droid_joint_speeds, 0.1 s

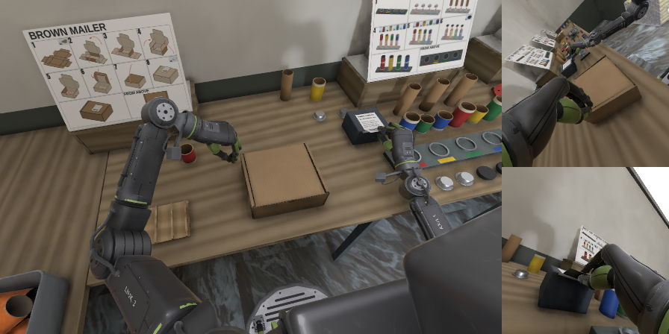R joints -4 22 7 103 -80 -8 111, 552 -368 90, 91 -4 -42, 41 -21 89, 0, tips 15 41 125, 16 54 126, 6 44 75, -10 40 66, -21 39 59. L joints 59 38 -38 85 101 -90 -53, 497 157 167, 0 -17 -99, 2 99 -17, 0, tips 16 -44 123, 23 -54 125, 6 -50 125, -10 -41 60, -22 -40 55. Torso joints 382. Base. Camera 82 173 686, 58 -10 -81, -21 -98 -3

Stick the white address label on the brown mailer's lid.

[0.05, 0.51, -0.37, 0.10, 0.88, -0.49, -0.48, 1.00, 0.017, 0.116, -0.038, 0.021, -0.108, -0.037, 0.000, 0.000, -0.020, 0.000, 0.000, -0.010, 0.006, 0.000, -0.016, 0.01, -0.07, -0.03, -0.03, -0.05, 0.03, 0.02, 1.00, 0.012, 0.005, -0.003, 0.000, 0.000, 0.000, 0.000, 0.000, 0.000, 0.000, 0.000, 0.000, 0.000, 0.000, 0.000, 0.000, 0.000, 0.000, 0.00]
